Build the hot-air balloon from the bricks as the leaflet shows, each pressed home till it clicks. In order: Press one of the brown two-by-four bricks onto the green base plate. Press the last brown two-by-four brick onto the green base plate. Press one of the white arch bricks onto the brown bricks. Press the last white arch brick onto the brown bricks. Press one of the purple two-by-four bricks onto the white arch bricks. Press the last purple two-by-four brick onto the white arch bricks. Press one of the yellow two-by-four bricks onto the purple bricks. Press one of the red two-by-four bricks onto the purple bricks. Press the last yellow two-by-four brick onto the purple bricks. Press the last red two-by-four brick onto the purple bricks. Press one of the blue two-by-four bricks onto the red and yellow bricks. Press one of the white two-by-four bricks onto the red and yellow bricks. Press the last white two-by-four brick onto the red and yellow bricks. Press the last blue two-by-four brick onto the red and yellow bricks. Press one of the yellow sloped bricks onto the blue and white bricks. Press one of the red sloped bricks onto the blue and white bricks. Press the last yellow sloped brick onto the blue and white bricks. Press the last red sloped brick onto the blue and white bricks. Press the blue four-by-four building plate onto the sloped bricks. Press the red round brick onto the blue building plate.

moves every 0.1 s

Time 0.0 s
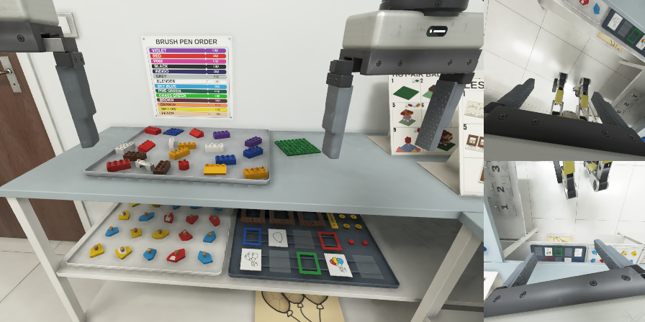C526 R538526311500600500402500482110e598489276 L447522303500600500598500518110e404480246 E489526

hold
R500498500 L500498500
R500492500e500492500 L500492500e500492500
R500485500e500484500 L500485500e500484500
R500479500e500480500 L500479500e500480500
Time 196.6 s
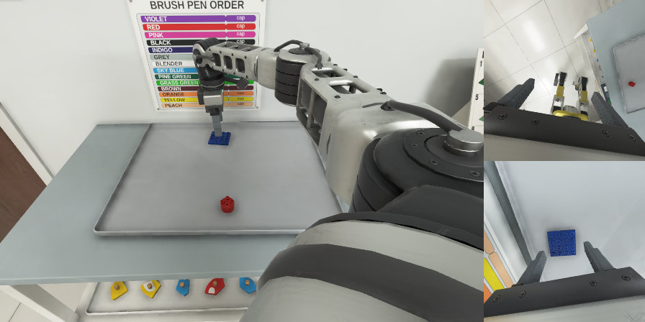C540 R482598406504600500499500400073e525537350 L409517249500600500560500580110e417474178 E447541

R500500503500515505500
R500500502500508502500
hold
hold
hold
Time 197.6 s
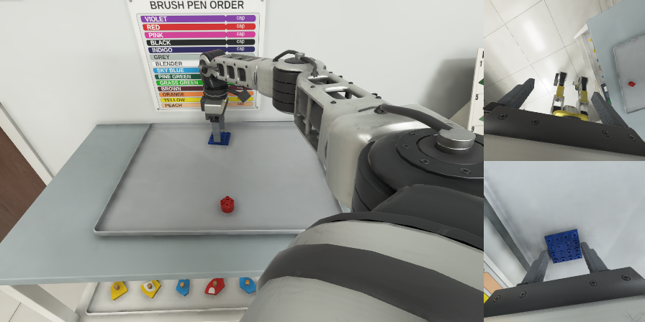C540 R481606407500600500490500401062e523541349 L409517249500600500560500580110e417474178 E447541

R500510500
hold
hold
hold
R500500500500499500483
hold
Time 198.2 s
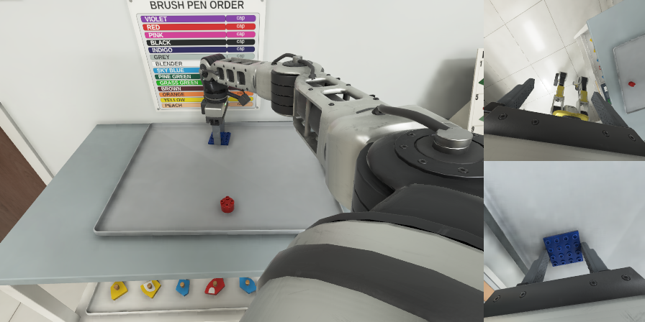C540 R481608407500600500490500400060e523542349 L409517249500600500560500580110e417474178 E447541

hold
hold
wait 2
R500495500
R500485500
R509476499
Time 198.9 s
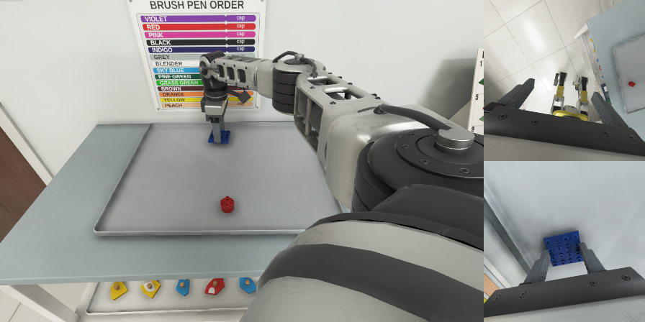C540 R481605407500600500491500400056e523541349 L409517249500600500560500580110e417474178 E447541

R525471497500498500500
R541476494500496500500
R553486492500494500500
R558489492499493500500
R557484492499493500500
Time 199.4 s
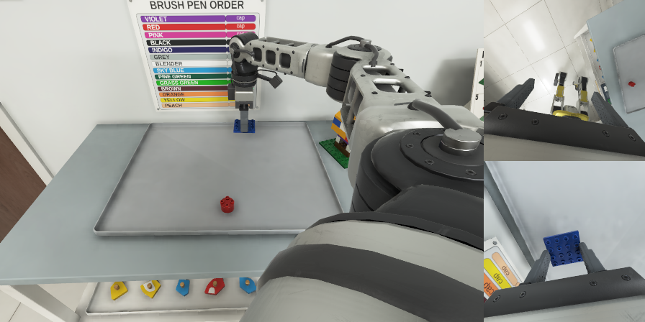C540 R504594404500600500499500400056e549535347 L409517249500600500560500580110e417474178 E447541

R554477491500492500500
R552472492500492500500
R552470493499492500500
R552470493499492500500
R553474492500492500500
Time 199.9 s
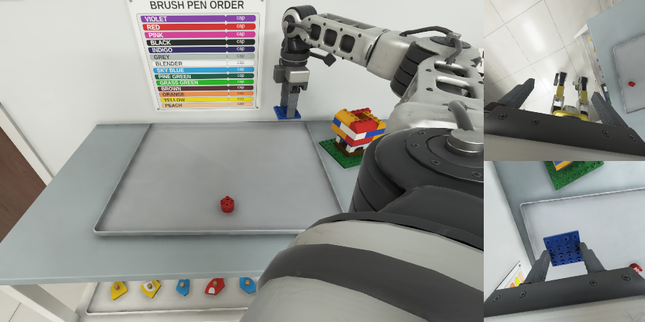C540 R534579399500600500514500401056e571531338 L409517249500600500560500580110e417474178 E447541

R556481492500492499500
R558488492500492499500e526501480
R559495492500492500500e524502479
R558500491500494500500e522502479
R555501492500495500500e517501482
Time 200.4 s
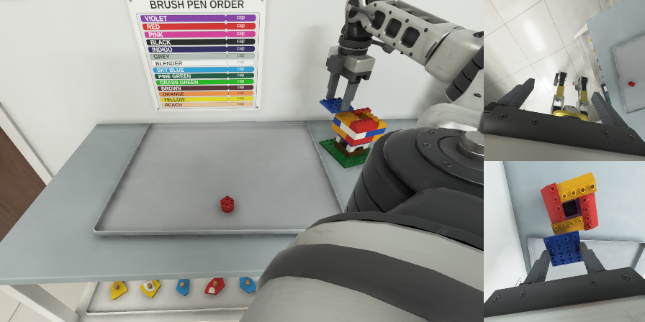C540 R565573395500600500528501404056e585531326 L409517249500600500560500580110e417474178 E447541

R546503494500496499500
R532507495500497499500
R518508497
hold
hold
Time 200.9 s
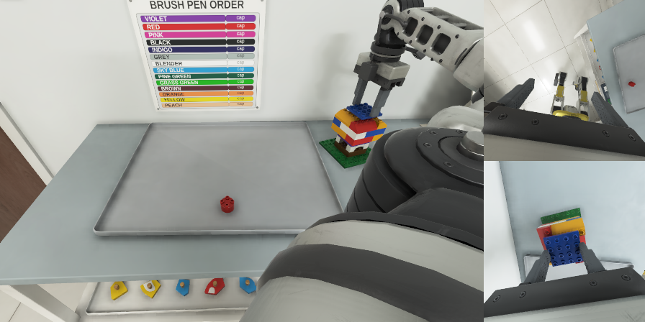C540 R581576392500600500533500405056e589531321 L409517249500600500560500580110e417474178 E447541

hold
hold
hold
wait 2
R499502500500499500508
R499504501
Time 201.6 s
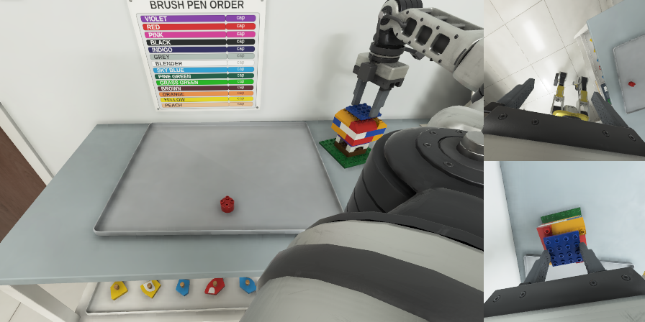C540 R580576393500600501533500406056e589531321 L409517249500600500560500580110e417474178 E447541

hold
R500501500
R500500499500499500508
hold
R500500500
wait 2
